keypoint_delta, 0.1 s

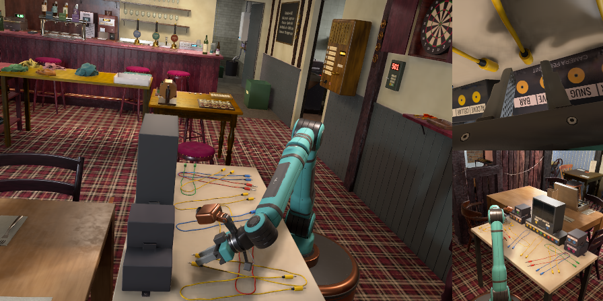R 7 733 1065, -76 63 15, -19 0 -98, 31. Camera 767, 4 32 95, 99 -12 0

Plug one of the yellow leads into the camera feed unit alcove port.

R502523500490489501490489501
